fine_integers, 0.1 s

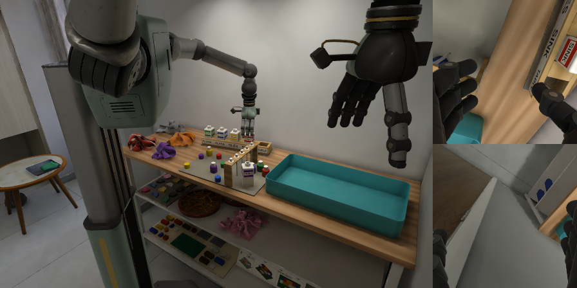R 516 -383 511, 0 0 -100, 0 100 0, 126, tips 0 -75 145, 23 74 147, 0 74 147, -23 74 147. L 439 511 165, 0 0 -100, 28 96 0, 61, tips 0 40 145, 23 -39 147, 0 -39 147, -23 -39 147. Base. Camera 289 -753 670, -2 91 -41, 100 0 -5
51569,-38326,51085,-4,-31392,-3,12610,0,-7530,14509,2303,7362,14674,0,7363,14674,-2303,7363,14674,43875,51115,16541,4428,31090,24,6114,0,4001,14478,2303,-3851,14677,0,-3883,14665,-2303,-3851,14675,0,0,0

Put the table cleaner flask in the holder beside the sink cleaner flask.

51553,-38306,51144,-4,-31409,-12,12610,0,-7528,14510,2303,7360,14675,0,7360,14675,-2303,7360,14675,43137,45439,16741,3343,31251,-121,6200,0,4042,14479,2303,-3890,14680,0,-3939,14667,-2303,-3891,14678,-2,-1,-2
